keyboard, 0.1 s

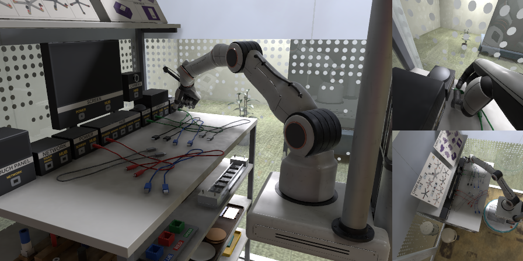R -103 401 1627, -41 89 18, 43 1 90, 0, tips 25 53 154, 26 78 157, 9 64 89, -14 61 79, -31 59 72. Base. Camera 415, 0 30 95, 100 1 0

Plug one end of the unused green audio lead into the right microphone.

> r2 w1 k1 l3 thumb 1 3 -1 index 1 -3 -1
